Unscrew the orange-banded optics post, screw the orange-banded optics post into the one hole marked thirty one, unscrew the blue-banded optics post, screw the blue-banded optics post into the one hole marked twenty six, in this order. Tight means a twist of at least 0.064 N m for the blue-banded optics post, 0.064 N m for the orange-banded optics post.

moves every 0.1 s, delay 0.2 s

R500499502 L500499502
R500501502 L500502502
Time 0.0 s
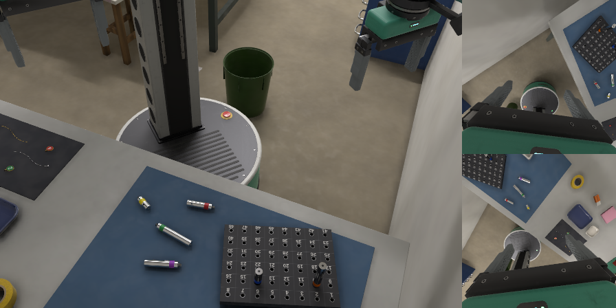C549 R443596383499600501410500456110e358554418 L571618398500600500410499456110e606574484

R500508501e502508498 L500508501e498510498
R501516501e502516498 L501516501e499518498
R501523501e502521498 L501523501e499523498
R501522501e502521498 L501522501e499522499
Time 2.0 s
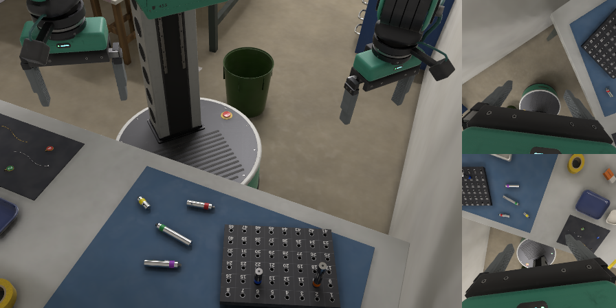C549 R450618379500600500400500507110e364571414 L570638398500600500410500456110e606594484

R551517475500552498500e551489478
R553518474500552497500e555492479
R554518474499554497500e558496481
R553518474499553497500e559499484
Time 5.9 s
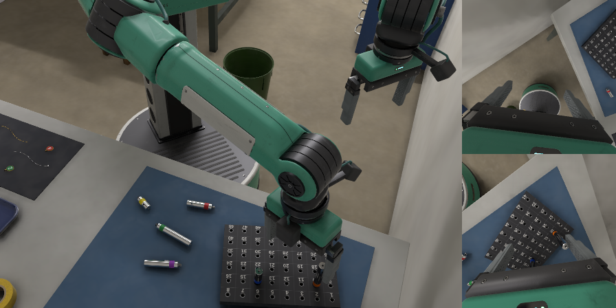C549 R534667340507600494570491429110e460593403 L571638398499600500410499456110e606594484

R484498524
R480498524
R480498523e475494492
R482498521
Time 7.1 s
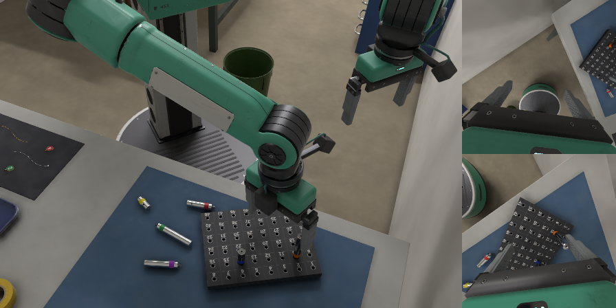C549 R527667353507600494570491429110e443582399 L571638398499600500410499456110e606594484

R494498501
R497498498
R501498494501502501500
R508499490502501502500
R514500488503500503460
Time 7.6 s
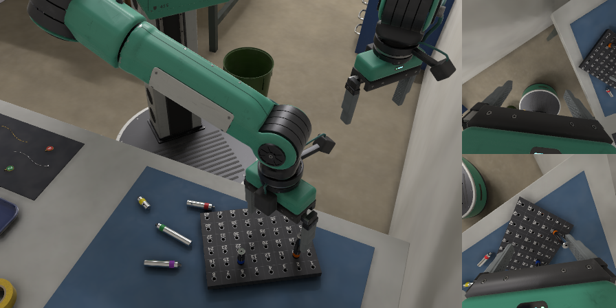C549 R526666352506600495570492429110e445584399 L570638398500600500410499456110e606594484

R517501488503500503460
R515500490502501502460
R509499493501501502460
R503498496501504501464 L497498501
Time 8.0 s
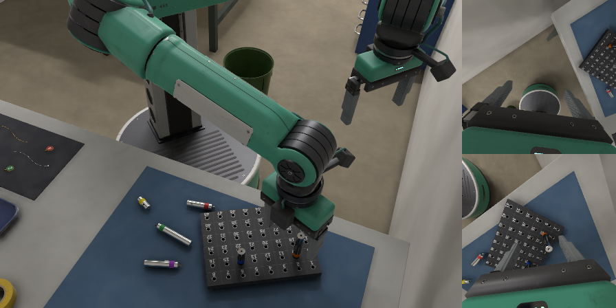C549 R534667347502600499570498428064e459593403 L571638398499600500410499456110e606594484

R500501499500521500500
R499503500500541500500
R498505501500550500500
R498507501500552500500
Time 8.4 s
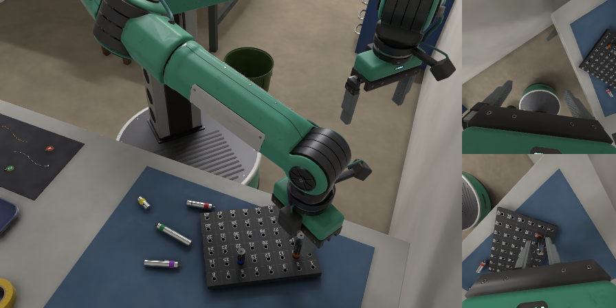C549 R535667345500600500544500410028e464596405 L571638398500600500410499456110e606594484

R498506502500552499500
R499504502500548499500
R498501501500531500500
R499500502500511500500
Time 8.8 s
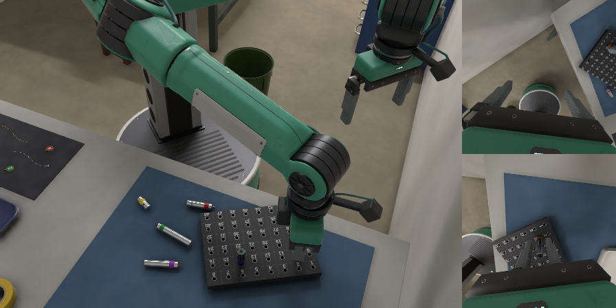C549 R535670345500600500471500404028e465597405 L571638398500600500410499456110e606594484

hold
hold
hold
R498499502500500500472
hold
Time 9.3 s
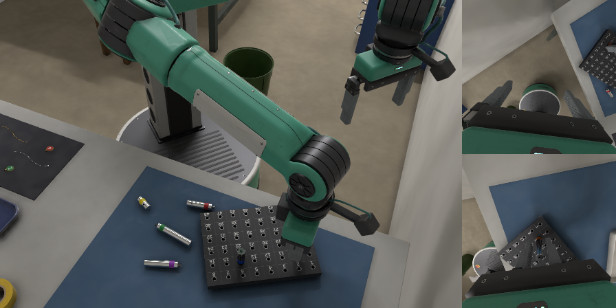C549 R535670345500600500461500408028e465597406 L571638398500600500410499456110e606594484

hold
R499499502
R499499502500496500500
R499499502499475500500
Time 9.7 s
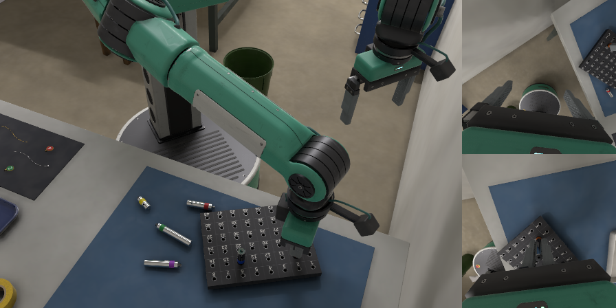C549 R535670345500600500461500408012e465597406 L571638398500600500410499456110e606594484

R499499502499453500500
R499499502499443501500
R499499502499440501500
R499499502499440500500
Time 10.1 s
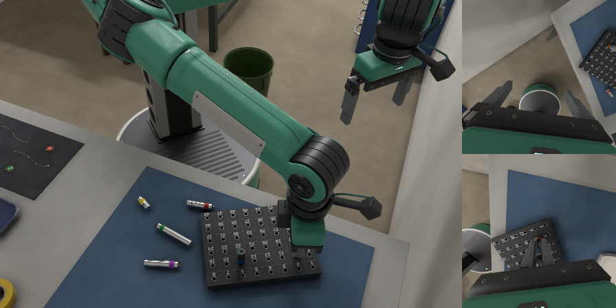C549 R535670345500600500517500401012e465598405 L571638398500600500410499456110e606594484

R499499502499440500500
R499499502499440501500
R499499502499441500500
R499499502499441500500e504503502 Le497501497
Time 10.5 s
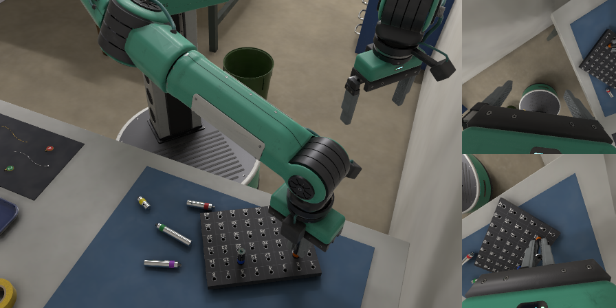C549 R535670345500600501588500452012e465600405 L571638398500600500410499456110e606594484

R499499502499440500500
R499499503499441500500
R499499503499440500500
R498499503499441500500
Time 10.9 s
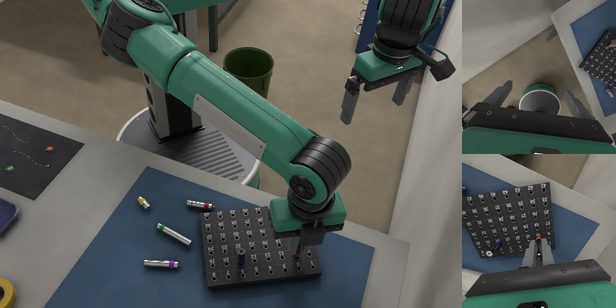C549 R535670345500600501592500538012e465600405 L571638398500600500410499456110e606594484

R498499502499440500500
R498499502499440500500
R498499502499440500500
R498499502499440500500
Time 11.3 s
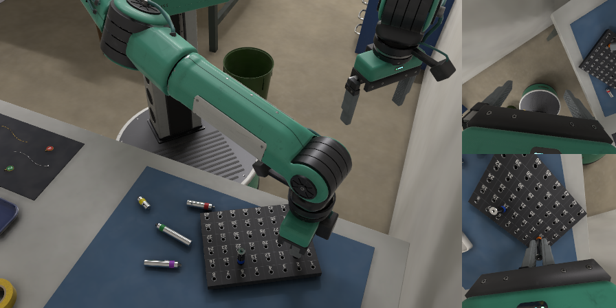C549 R535670345499600501529499596012e465601405 L571638398500600500410499456110e606594484

R498499502500440500500
R498499502500440500500
R498499502499440500500
R498499502499441501500
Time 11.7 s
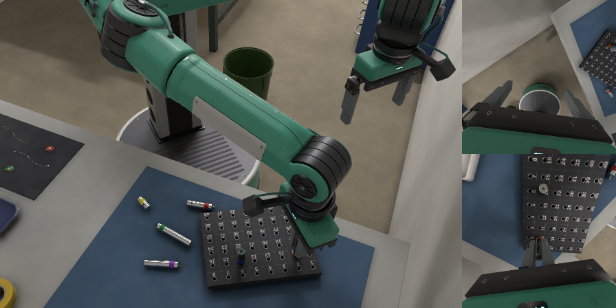C549 R535670345500600500443499582012e464602405 L571638398500600500410499456110e606594484

R498499502499441501500
R498499502499440500500
R498499502499440501500
R498499502499440501500e507502504 Le498501497
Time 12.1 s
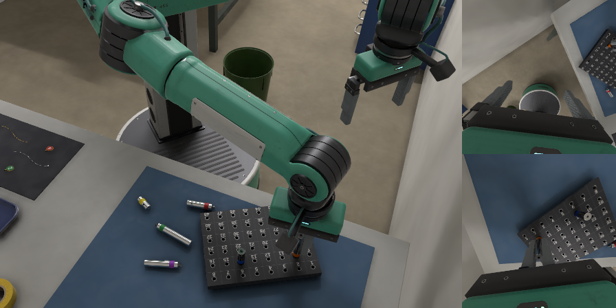C549 R535670345500600500400500508012e463603404 L571638398500600500410499456110e606594484

R498499502499445500500
R498500502499466500500
R498500502499488500500
hold
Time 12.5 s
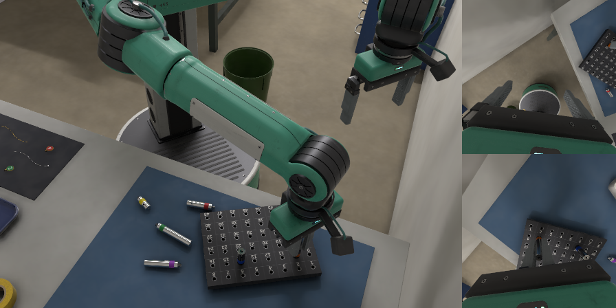C549 R535670345500600500421500439012e463602404 L571638398499600500410499456110e606594484

hold
R499500502499500500510
R499500502500500500508
hold
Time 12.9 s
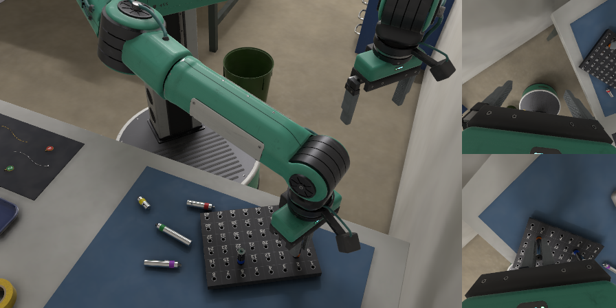C549 R535670345500600500423500437012e463602404 L571638398500600500410499456110e606594484

R498498501499501500500
R498498501499505500500
R498498501500525500500
R498499502500547500500
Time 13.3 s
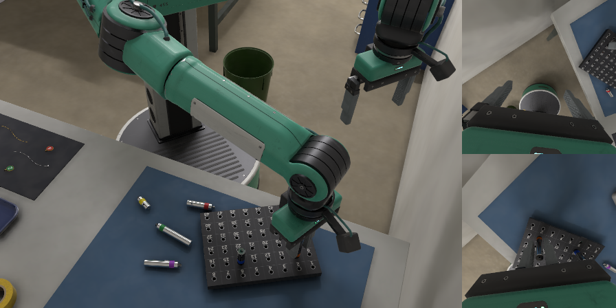C549 R535670345500600500421500439020e463602404 L571638398500600500410499456110e606594484

R498499502500558499500
R498499502500560499500
R498498501500559499500
R499498502500560500500
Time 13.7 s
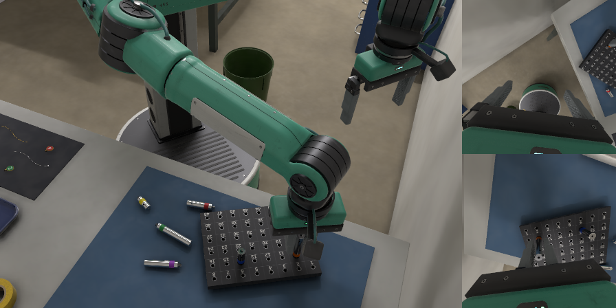C549 R535670345500600500401500512020e463602404 L571638398500600500410499456110e606594484

R498499502500559500500
R498499502500560499500
R498499501500559499500
R498499502500559499500e508500504 Le498500498
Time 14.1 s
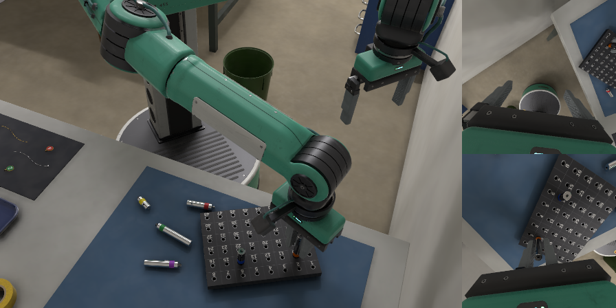C549 R535670345500600500448499585020e463602404 L571638398499600500410499456110e606594484

R499499502500559500500
R499497502500560500500
R499498502500559499500
R498499502499559499500
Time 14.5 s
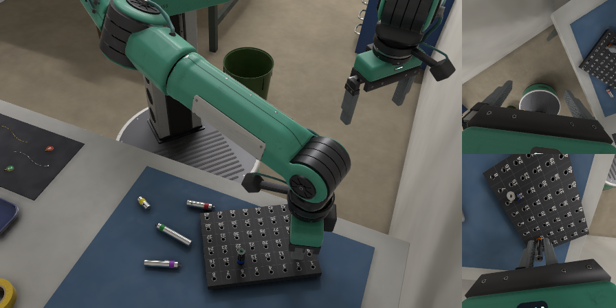C549 R535670345500600501534499594020e465601405 L571638398500600500410499456110e606594484

R498499502500559500500
R498499502500560500500
R498500502500560499500
R498499501500559499500
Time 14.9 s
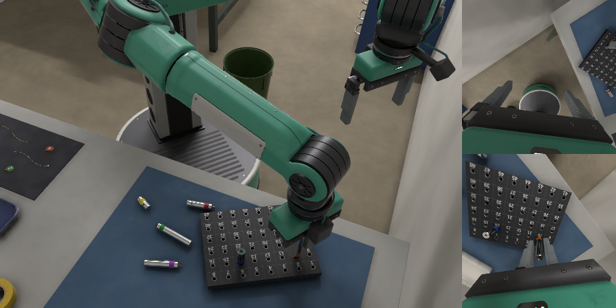C549 R535670345500600501594500533020e464600405 L571638398500600500410499456110e606594484

R498498501500559499500
R499499502500559500500
R498499502500559500500
R499499502500560499500e506499504
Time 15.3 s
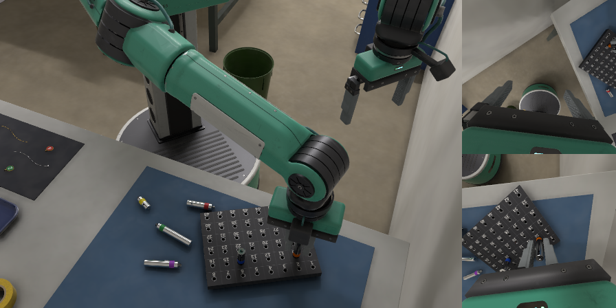C549 R535670345500600500585500448020e464599405 L571638398500600500410499456110e606594484

R498498501500560499500
R499498502500555499480
R499499502500535500500
R498499503500513500500
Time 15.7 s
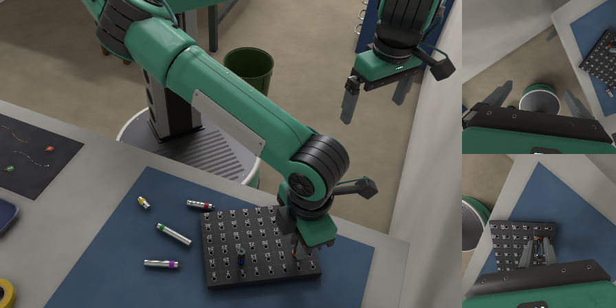C549 R535670345500600499515499401013e465597405 L571638398500600500410499456110e606593484

hold
R498499502500495500500
R499499502500474500500
R499499502499452500500
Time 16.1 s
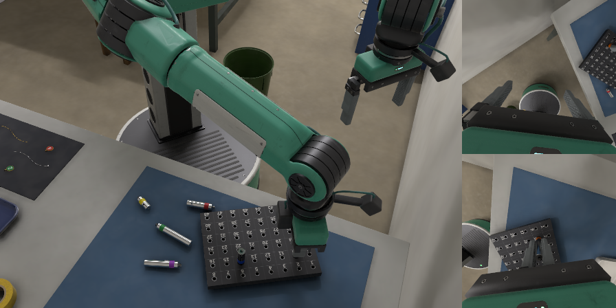C549 R535670345500600500506500400012e465597405 L571638398500600500410499456110e606594484

R498499502499442500500
R498499502499439500500
R498499502499439500500
R498499503499439500500
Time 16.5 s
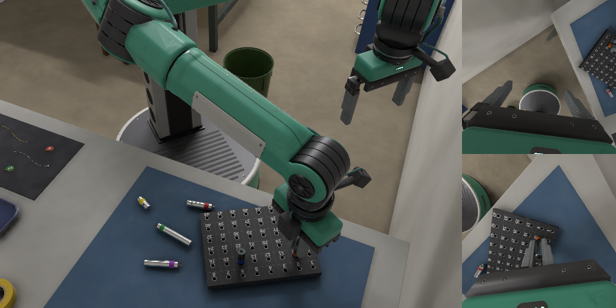C549 R535670345500600501574500433012e465598405 L571638398500600500410499456110e606593484

R498499503499439500500
R498499503499439500500
R498499503499439500500
R498499503499439500500
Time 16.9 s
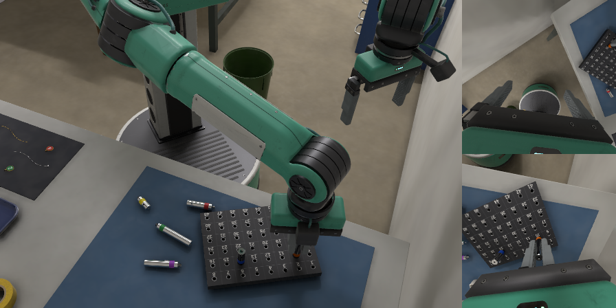C549 R535670345500600501599500517012e464600405 L571638398499600500410499456110e606593484

R498499503499439500500
R498499503499440500500
R498499503499439500500
R497499503500439500500
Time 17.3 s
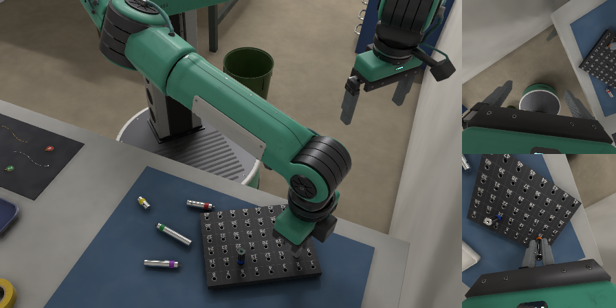C549 R535670345500600501549500587012e464601405 L571638398500600500410499456110e606593484

R497499502500439500500
R497499502499439500500
R497499502499440501500e505502503 Le498503497
R497499502499439501500
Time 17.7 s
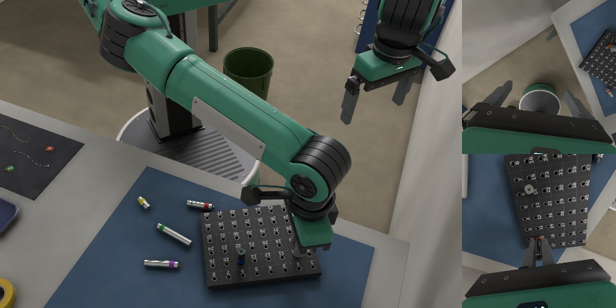C549 R535670345500600500462500593012e463602404 L571638398499600500410499456110e606593484

R497499502499439501500
R497499502499439501500
R497499502499439501500
R498499502499438501500
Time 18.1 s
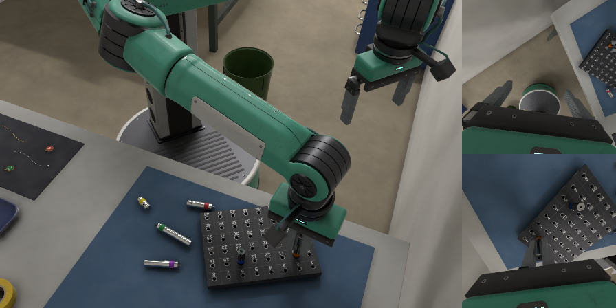C549 R535670345500600500404500529012e463601404 L571638398499600500410499456110e606594484

R498499502499438501500
R498499502499443500500
R498499502499464500500
hold
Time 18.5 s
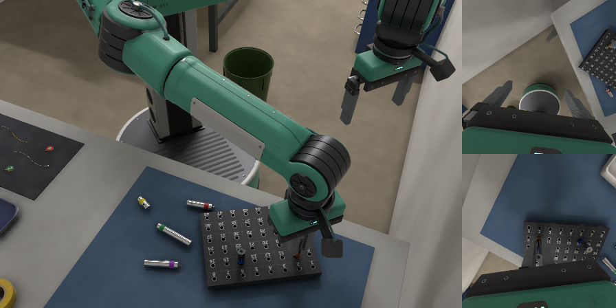C549 R535670345500600500417500444012e463602404 L571638398500600500410499456110e606594484

R498500502499497500500
hold
hold
R498500502499500500510
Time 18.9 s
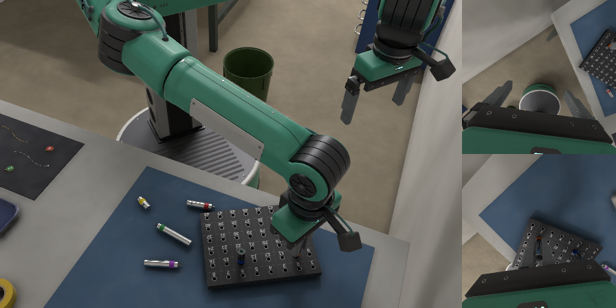C549 R535670345500600500424500435012e463602404 L571638398500600500410499456110e606594484

R498500502499500500508
hold
R498498501
R498498501500503500500
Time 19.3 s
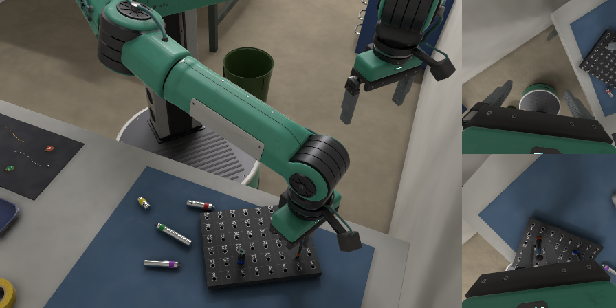C549 R535670345500600500424500435020e462602404 L571638398500600500410499456110e606594484

R498499501500524500500
R499499502500547500500
R499498502500558499500
R498498502500560499500
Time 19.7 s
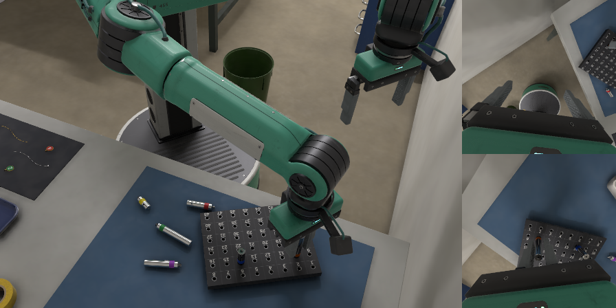C549 R535670345499600500406499466020e463603404 L571638398500600500410499456110e606594484

R497499501500560499500
R499499502500559499500e509500504 Le498500498
R499499502500559499500
R499498502500560500500
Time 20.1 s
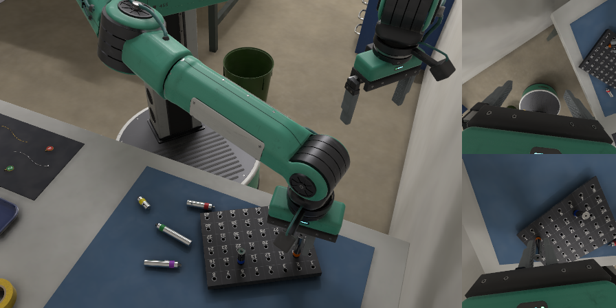C549 R535670345500600500414500551020e463602404 L571638398500600500410499456110e606594484

R498499501500560500500
R498499502500559499500
R498499502500560499500
R498498501500560499500
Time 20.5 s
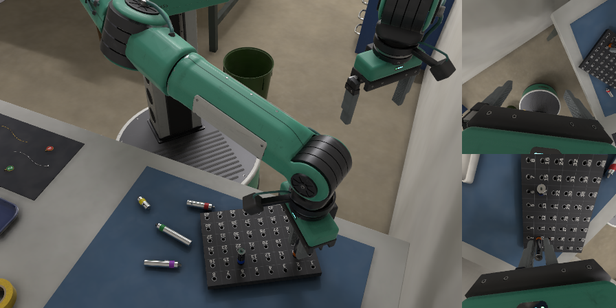C549 R535670345499600500487500599020e464601405 L571638398500600500410499456110e606594484

R498499502500560499500
R498499502500560499500
R498499501500560500500
R499498501500560500500
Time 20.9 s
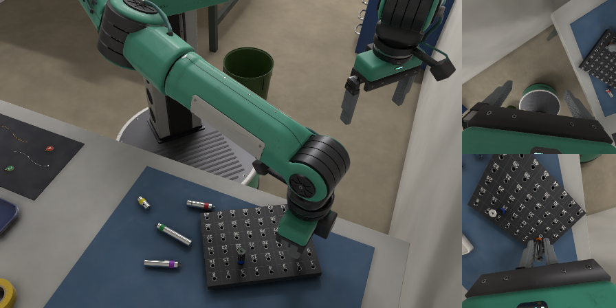C549 R535670345500600501569499572020e463600404 L571638398500600500410499456110e606594484

R499499502500559500500e507501505
R498499502500559499500
R498498502500559499500
R498499502500560500500
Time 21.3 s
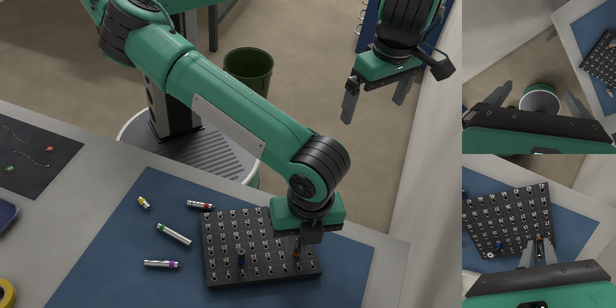C549 R535670345500600500600500491020e464599405 L571638398500600500410499456110e606593484

R499499502500560500500
R499499502500559499500
R498498502500560499500
R498499502500556500480
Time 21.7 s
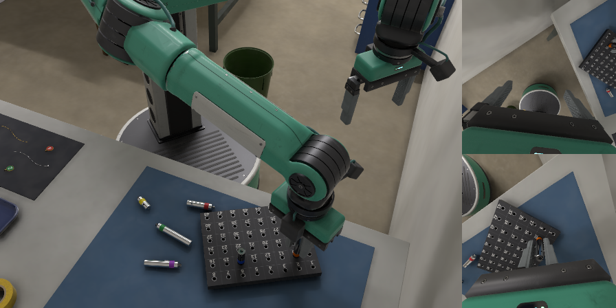C549 R535670345500600500555500417020e464598405 L571638398499600500410499456110e606593484

R498499501500534500500
R499499503500512500500
hold
R499499502500496500500
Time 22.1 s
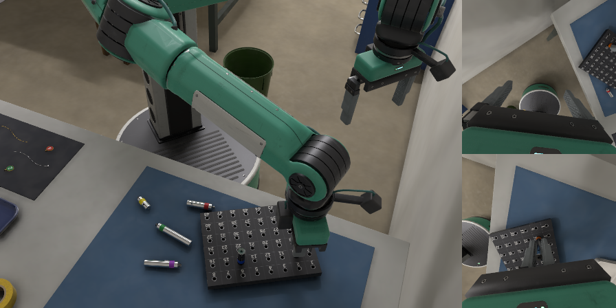C549 R535670345500600500505500400012e464598405 L571638398500600500410499456110e606593484

R499499502500475500500
R499499502499452500500
R499499502499442500500e503502503
R498499503499440500500
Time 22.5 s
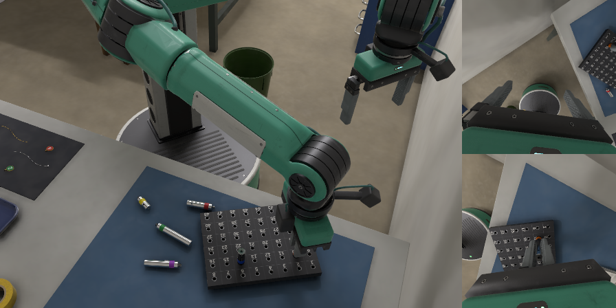C549 R535670345500600500540500408012e465598405 L571638398500600500410499456110e606593484

R498499503499440500500
R498499503499440500500
R498499503499439500500
R498499503499439500500
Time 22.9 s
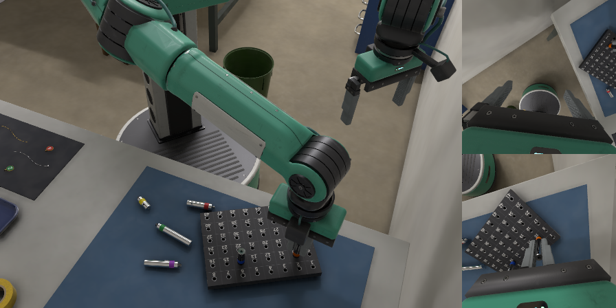C549 R535670345500600501596500473012e464598405 L571638398499600500410499456110e606593484

R498499503499439500500
R498499503499440500500
R498499503499440500500
R497499503499439500500
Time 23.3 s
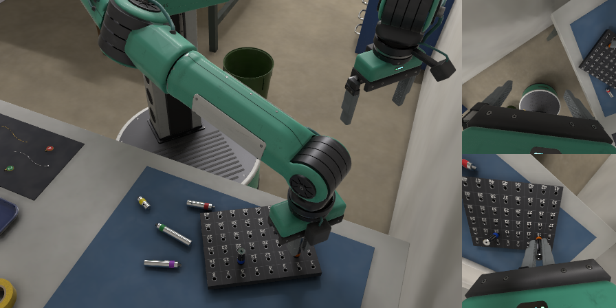C549 R535670345500600501581500558012e464600405 L571638398499600500410499456110e606593484

R497499503499440500500
R497499503500439500500
R497499503500440501500
R497499502499439501500
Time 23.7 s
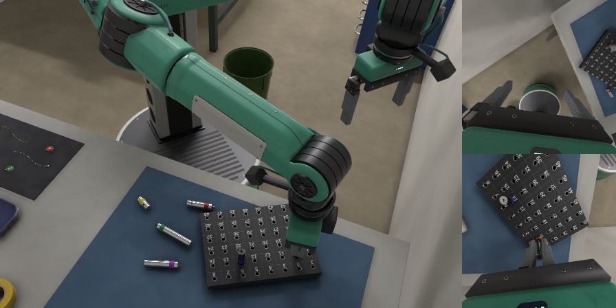C549 R535670345500600501505499600012e464601405 L571638398499600500410499456110e606593484

R497499502499439501500
R497499502499440501500
R497499502499440501500
R497499502499440501500
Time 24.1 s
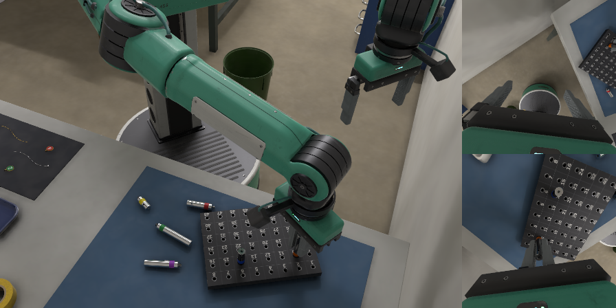C549 R535670345500600500425500566012e463602404 L571638398500600500410499456110e606593484

R497499502499439501500
R497499502499439501500e504503502
R497499502499440501500
R498500502499443500500
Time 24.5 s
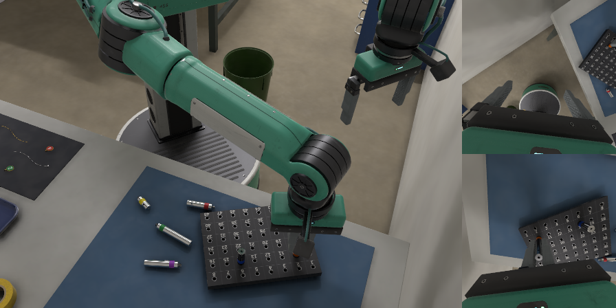C549 R535670345500600500402500483012e463602404 L571638398499600500410499456110e606593484

R498500502499464500500
hold
hold
hold
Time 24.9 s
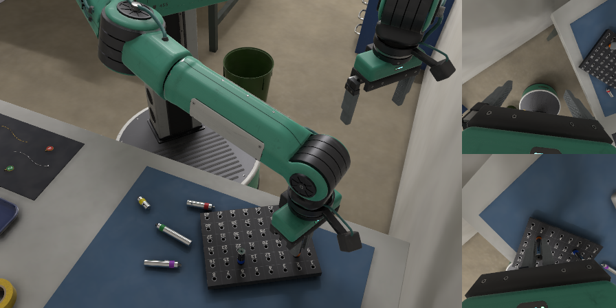C549 R535670345500600500425500434012e463602404 L571638398500600500410499456110e606593484

R498500502499500500510
R498500502499500500508
hold
hold
R499498501500513500500
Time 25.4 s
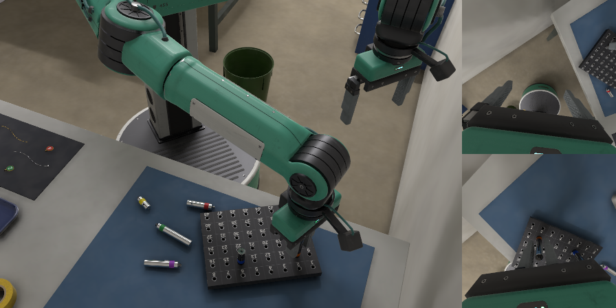C549 R535670345500600500425500434020e462602404 L571638398500600500410499456110e606593484

R499498501500537500500
R499499502500554499500
R498499502500560499500
R497498501500560499500
